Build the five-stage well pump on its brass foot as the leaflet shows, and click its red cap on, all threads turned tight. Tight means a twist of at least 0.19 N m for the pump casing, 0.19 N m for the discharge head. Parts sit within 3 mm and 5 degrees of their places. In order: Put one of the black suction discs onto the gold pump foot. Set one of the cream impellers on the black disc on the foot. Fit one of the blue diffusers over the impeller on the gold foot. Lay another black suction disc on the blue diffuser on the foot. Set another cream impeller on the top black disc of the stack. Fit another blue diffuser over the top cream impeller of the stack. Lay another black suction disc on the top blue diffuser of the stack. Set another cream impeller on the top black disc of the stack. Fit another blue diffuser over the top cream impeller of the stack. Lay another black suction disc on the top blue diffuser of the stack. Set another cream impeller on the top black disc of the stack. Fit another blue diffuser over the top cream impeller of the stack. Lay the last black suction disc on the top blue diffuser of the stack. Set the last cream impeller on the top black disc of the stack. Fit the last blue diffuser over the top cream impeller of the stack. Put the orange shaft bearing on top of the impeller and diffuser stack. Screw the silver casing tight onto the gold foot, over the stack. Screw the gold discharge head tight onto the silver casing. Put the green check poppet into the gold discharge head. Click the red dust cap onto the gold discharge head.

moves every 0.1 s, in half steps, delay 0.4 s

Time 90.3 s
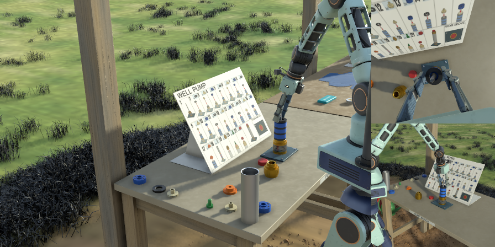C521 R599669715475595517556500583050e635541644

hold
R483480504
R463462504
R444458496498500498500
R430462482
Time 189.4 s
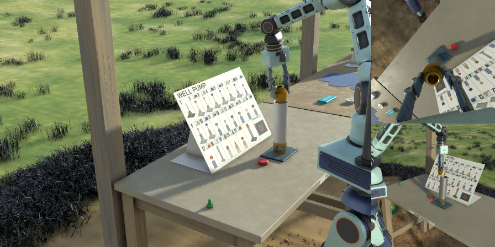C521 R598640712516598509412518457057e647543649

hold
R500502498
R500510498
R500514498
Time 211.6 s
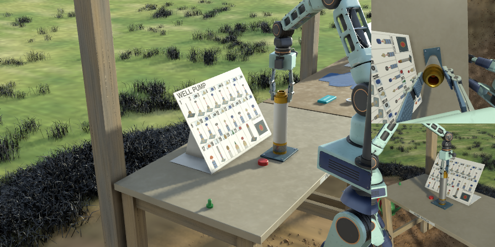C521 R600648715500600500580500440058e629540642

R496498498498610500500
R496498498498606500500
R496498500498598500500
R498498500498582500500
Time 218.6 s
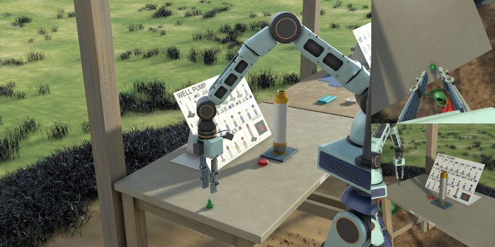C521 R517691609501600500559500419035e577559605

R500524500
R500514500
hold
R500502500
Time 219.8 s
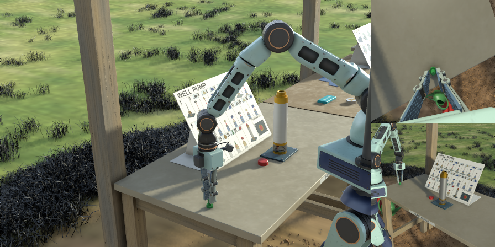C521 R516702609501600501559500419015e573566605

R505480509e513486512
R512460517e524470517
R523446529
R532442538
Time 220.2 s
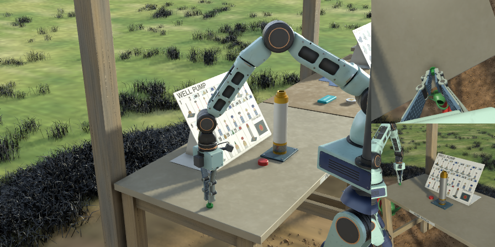C521 R516702609501600501559500419011e573566605

R538434551
R545430560
R551430566
R551436566
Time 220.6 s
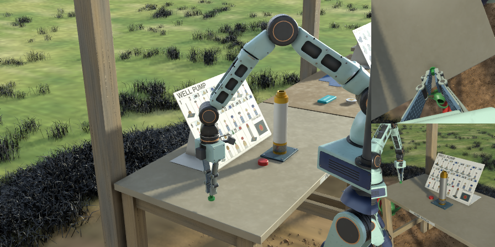C521 R519695612500600501559500419011e577560608

R553436568500502498500
R554438569
R554440571
R552442570
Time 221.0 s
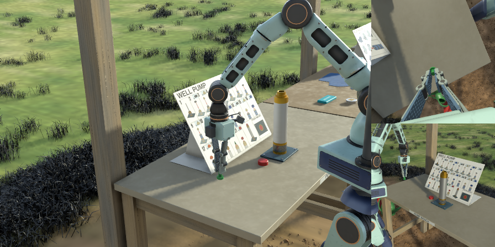C521 R529680625500600501559501419011e589548613

R556444573
R556446571
R556448573
R556448575500502500500
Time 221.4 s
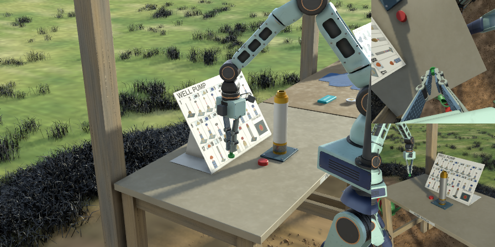C521 R541666640500600501559500419011e603540616

R556450575
R556452575
R558454575
R560456577
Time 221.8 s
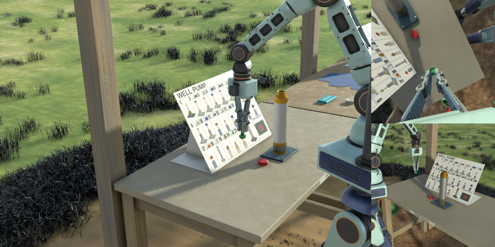C521 R553654655501600501558500419011e614535618

R561458580
R560460577500502498500
R560462577
R560468577
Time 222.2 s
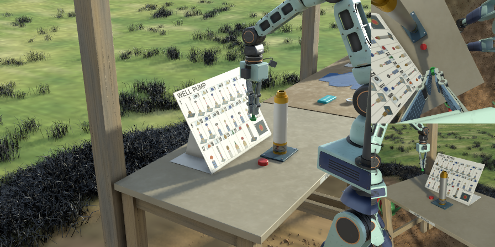C521 R566644672500600500558500418011e622532619

R561472580
R563474582
R556482575
R551490566
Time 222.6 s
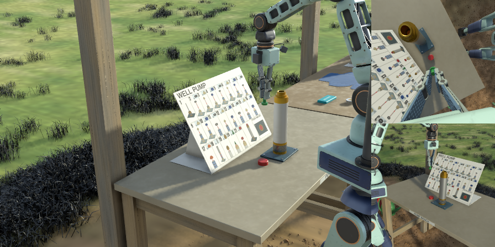C521 R580634689501600500557500418011e626532623

R542498553
R530502540
R516500522
hold
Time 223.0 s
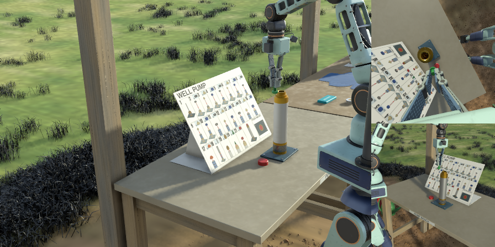C521 R593629706501600500557499418011e628535630

R500500500
hold
R500502500
R500508498
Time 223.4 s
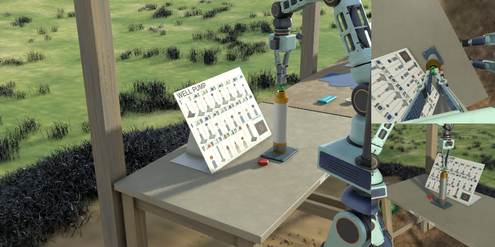C521 R600629715501600500557499418011e628537635

R500516498502502500500
R500518500
R502516500
R500520500
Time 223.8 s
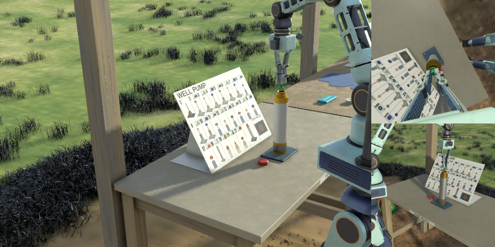C521 R600629715501600500557500418011e628537635

R500526500
R500524500e505504511
R500518500
R500510500
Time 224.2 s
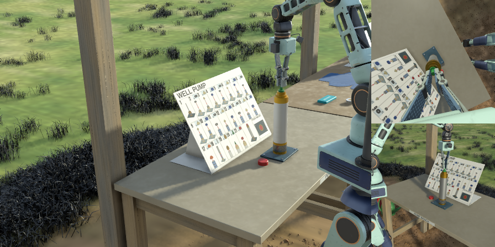C521 R600632715501600501556500417011e628537635

R500504500500500500513
hold
R500502500
hold
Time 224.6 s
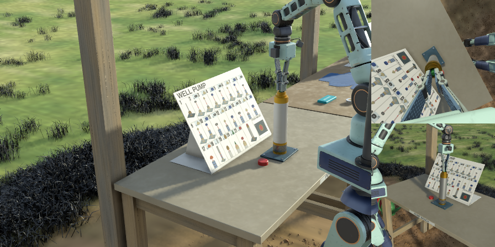C521 R600637715501600501556500417011e628538637

hold
hold
R487500490
R474498479
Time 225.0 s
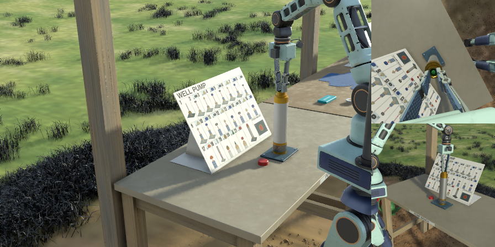C521 R600637715501600501556500417023e628538637

R460508463
R453524452500500500540
R444554441
R448572446
R457584451
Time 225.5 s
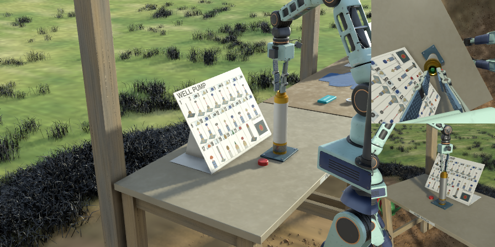C521 R597637713501600501556500417024e628538636

R467590458
R472596465
R477598473
R484600478
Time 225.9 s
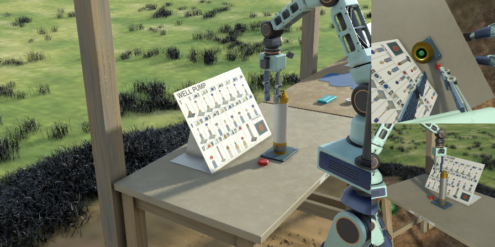C521 R587647702501600501556500417050e624537633

R488602483500500502500
R491594489
R495586491
R496570496
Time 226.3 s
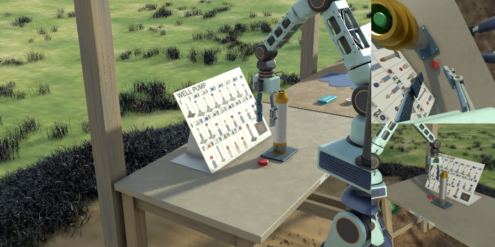C521 R580668694501600501556500417064e616542638

R498554498
R500528500
hold
hold
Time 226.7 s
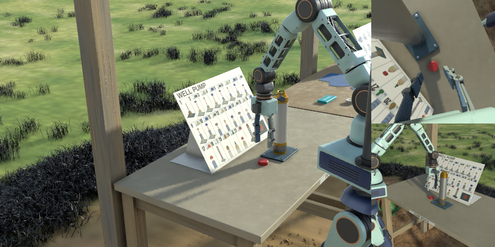C521 R578689691501600501556500417064e609551645

hold
R500522502
R500544504
R498548502
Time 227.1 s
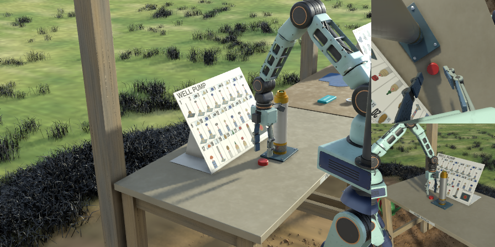C521 R578697691500600501556500417064e606556648

R498536500500500500468
R500524500
R502516500
R500506500
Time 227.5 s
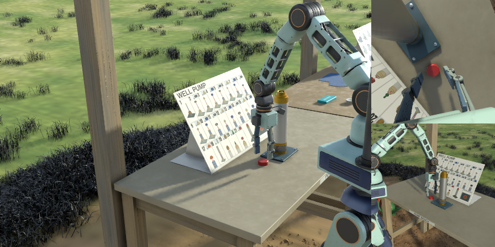C521 R578701691500600501556500417064e605559651

hold
hold
hold
hold
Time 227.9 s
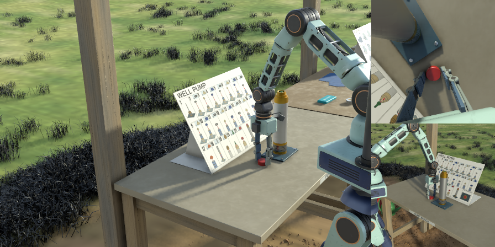C521 R577707691500600500556500417043e603563653

hold
R500478500
R500454500e520470486
R500434502
R502424502
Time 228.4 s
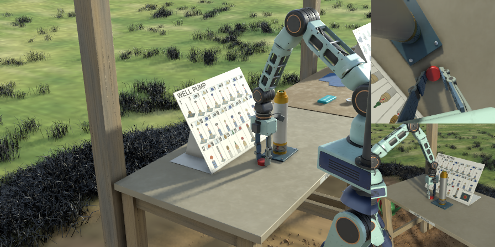C521 R577707691500600501556500417041e603563653

R502412502
R504404502
R505402507
R507404509
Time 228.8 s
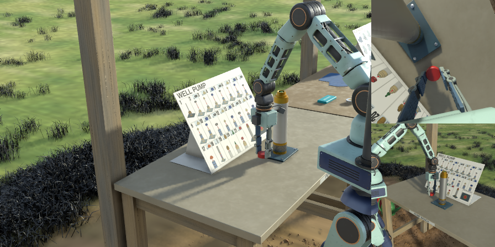C521 R577697692500600501556501417041e606557650

R509402513
R513404514
R516404518
R522406523
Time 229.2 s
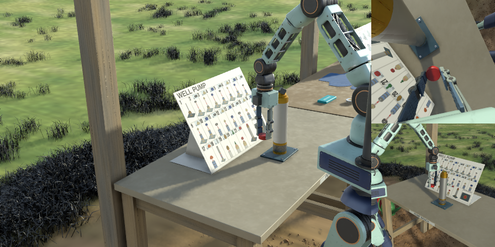C521 R579676692500600501556501417041e613546641

R525408529
R530418534
R539430543
R546442552
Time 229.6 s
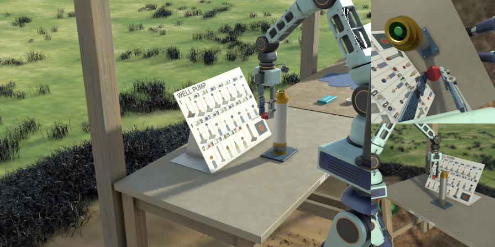C521 R582654696500600501556501417041e620539633

R546464552
R543484547
R538496541500498500500
R531502532
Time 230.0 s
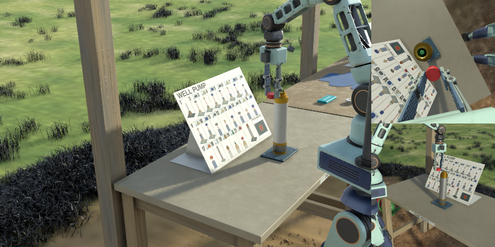C521 R590637704500600501556500417041e626535630

R516504518
hold
R500500500
hold
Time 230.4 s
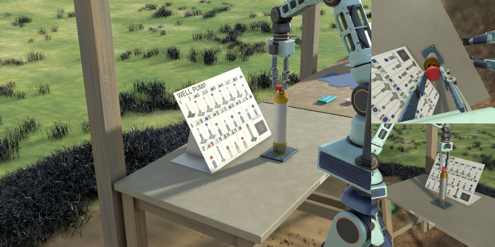C521 R599633713500600500557500418041e628537635

hold
R500508500500502498500
R500518498
R500520498502500498500
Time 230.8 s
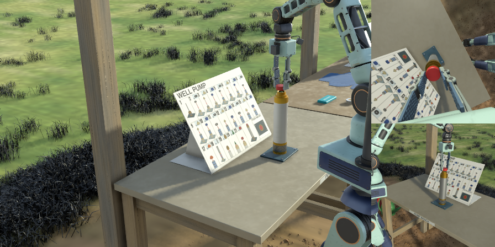C521 R600634715500600501557500418041e628538636

R500516500
R500508500
hold
hold
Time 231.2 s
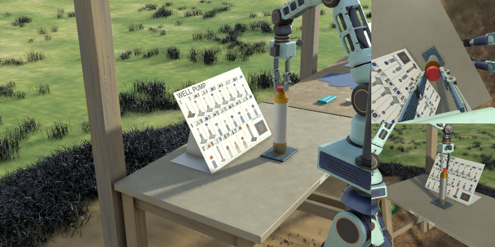C521 R600637715502600501556500417041e627538637

hold
R500508500
R500516500
R500522500
R500526500
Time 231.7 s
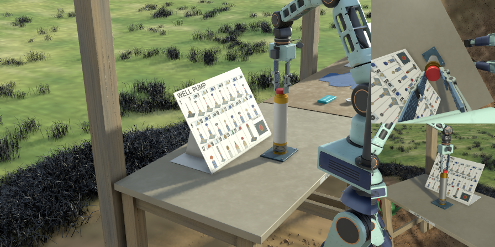C521 R600638715502600502556500417041e627538637

R500528500
hold
hold
R500510500
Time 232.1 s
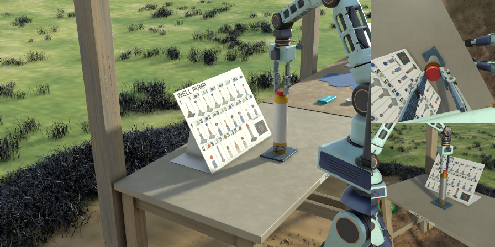C521 R600639715501600502556501417041e627538637

R500498500
R500494500
hold
hold
R500496500498500500525
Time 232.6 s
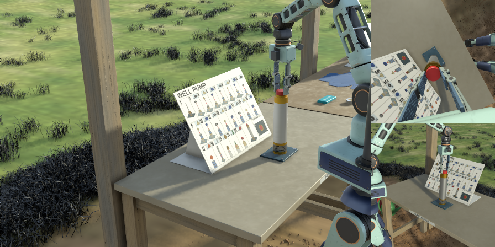C521 R600639715501600502556501417041e627538637

R500498500
R500498500
R500494502500500500500
R502476502
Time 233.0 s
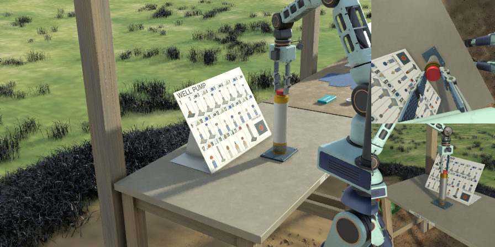C521 R600639715501600502556501417041e627538637

R502458498
R505444489
R508436479
R514436463
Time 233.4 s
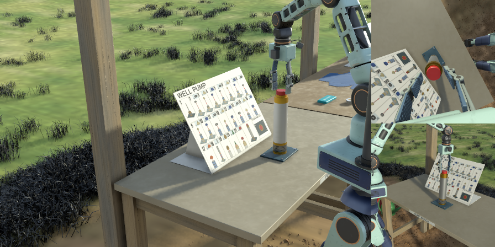C521 R600637715501600502556501417066e627538637

R517442454
R517458454
R515474459
R509488477
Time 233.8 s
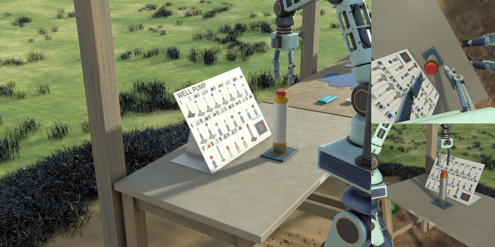C521 R602625712501600502556501417066e630535632

hold
hold
hold
R500500500
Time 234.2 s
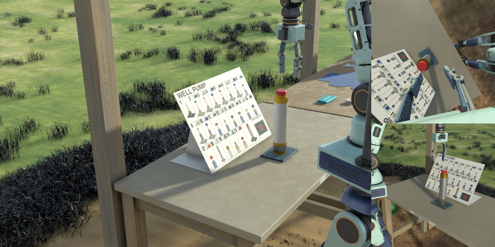C521 R605617702501600502556501417066e634530622

hold
hold
hold
hold
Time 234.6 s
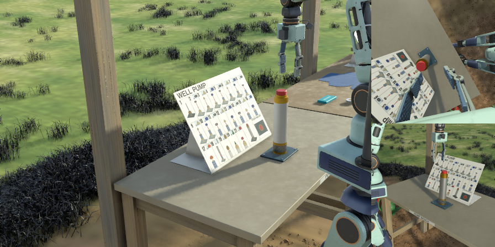C521 R605617702501600502556501417066e635530621

hold
hold
hold
hold
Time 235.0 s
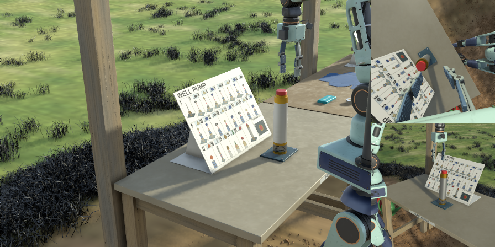C521 R605617702501600502556501417066e635530621

hold
hold
hold
hold
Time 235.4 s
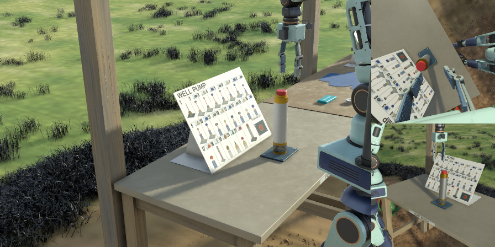C521 R605617702501600502556501417066e635530621

done
